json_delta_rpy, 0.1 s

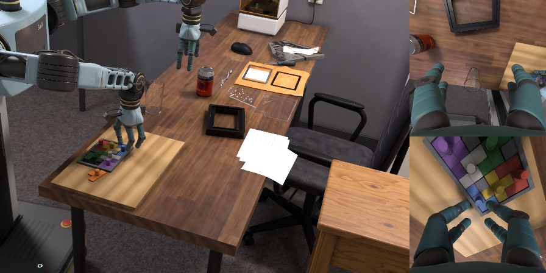R 443 -41 796, 0 0 -100, -74 67 0, 26, tips 18 -21 131, 19 21 131, -19 20 131, -19 -21 131. L 561 247 990, 0 0 -100, 0 -100 0, 112, tips 19 66 131, 19 -66 131, -19 -66 131, -19 66 131. Base. Camera 839 -1372 1659, -10 85 -51, 98 17 9

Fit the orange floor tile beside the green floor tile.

{"right": {"position": {"x": -0.3, "y": -2.7, "z": 4.9}, "rotation": {"roll": 0.1, "pitch": -0.1, "yaw": -1.0}}}
